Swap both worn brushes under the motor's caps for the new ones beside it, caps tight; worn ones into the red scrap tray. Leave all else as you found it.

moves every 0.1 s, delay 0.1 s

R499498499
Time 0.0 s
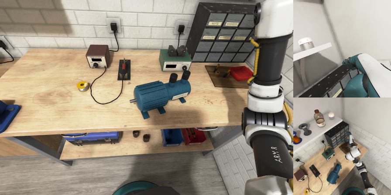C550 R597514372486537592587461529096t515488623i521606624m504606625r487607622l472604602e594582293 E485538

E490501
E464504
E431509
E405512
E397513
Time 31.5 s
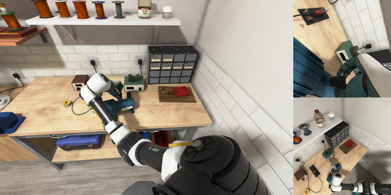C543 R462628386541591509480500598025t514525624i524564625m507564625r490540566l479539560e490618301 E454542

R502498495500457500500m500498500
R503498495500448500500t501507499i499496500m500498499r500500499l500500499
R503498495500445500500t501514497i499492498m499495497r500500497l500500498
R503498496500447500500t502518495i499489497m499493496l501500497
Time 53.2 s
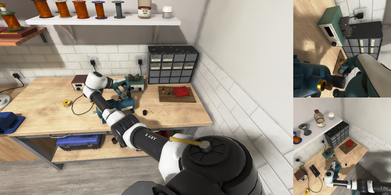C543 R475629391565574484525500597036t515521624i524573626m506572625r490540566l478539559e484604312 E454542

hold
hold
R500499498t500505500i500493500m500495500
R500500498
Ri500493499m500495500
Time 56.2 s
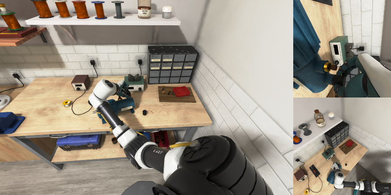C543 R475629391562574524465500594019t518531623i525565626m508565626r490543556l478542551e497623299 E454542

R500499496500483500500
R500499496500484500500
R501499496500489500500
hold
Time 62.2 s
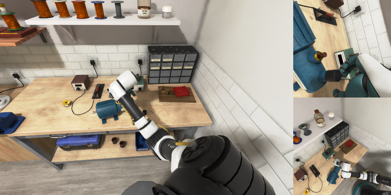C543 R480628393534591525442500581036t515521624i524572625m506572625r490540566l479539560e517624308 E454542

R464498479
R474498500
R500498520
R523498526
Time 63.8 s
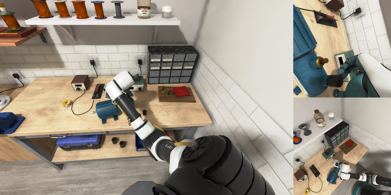C543 R476628392534591525442500581036t515521624i524572625m506572625r490540566l479539560e513624307 E454542

hold
hold
hold
hold
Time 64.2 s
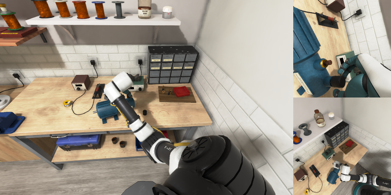C543 R476628391534591525442500581036t515521624i524572625m506572625r490540566l479539560e513625306 E454542

R504497503
R509496506
R515496504
R515498496
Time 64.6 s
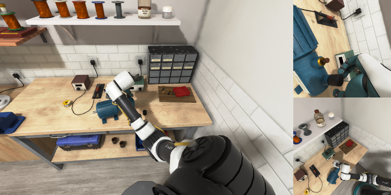C543 R478627393534591525442500581036t515521624i524572625m506572625r490540566l479539560e514624307 E454542

R495498482
R472498474
R465498485
R478498504m500499500
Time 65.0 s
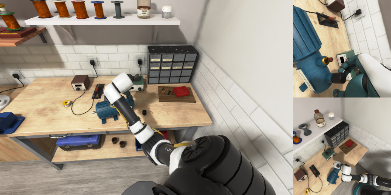C543 R474627387534591525442499581038t515521624i524574625m506575626r490540566l479539560e512626304 E454542

R504497521
R523498525
R520499510
R506499493
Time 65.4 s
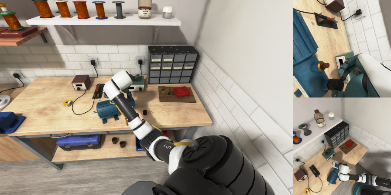C543 R476627395535591525442500581038t516519625i524572625m506572625r490540566l479539560e512624308 E454542

R494498485
hold
R498498496
hold
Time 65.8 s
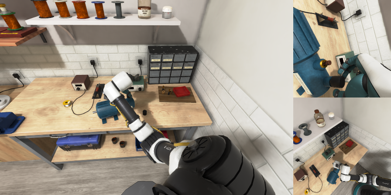C543 R475627391534591525442500581036t515521624i524572625m506572625r490540566l479539560e512625306 E454542

hold
hold
R505498503
R510498507
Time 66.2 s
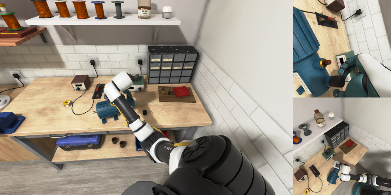C543 R475627391534591525442500581036t515521624i524572625m506572625r490540566l479539560e512625306 E454542

R516499505
R515499497
R494498482
R472497473
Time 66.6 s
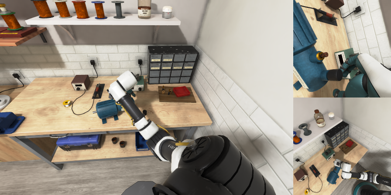C543 R481628392534591525442500581036t515521624i524572625m506572625r490540566l479539560e518625308 E454542

R465498484
R478498504
R504498522
R523498525
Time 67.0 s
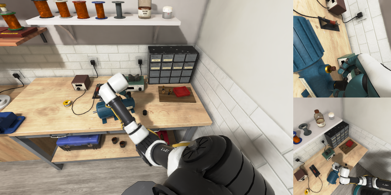C543 R471627390534590525442500581036t515521624i524572625m506572625r490540566l479539560e508625304 E454542

R520498509
R505498492
R494498485
hold
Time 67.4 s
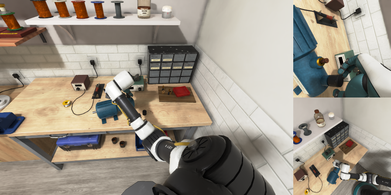C543 R476628392534591525442500581036t515521624i524572625m506572625r490540566l479539560e513624307 E454542

hold
hold
hold
hold
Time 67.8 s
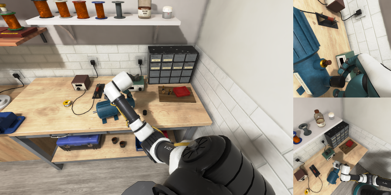C543 R476627391534591525442500581036t515521624i524572625m506572625r490540566l479539560e513625306 E454542

R499499500500518500500t500505500i500495500m500495500
R498499500500533500500
R497499500500534500500t500505500i500495500m500495500
R498498500500523499500t500504500i500495500m500495500
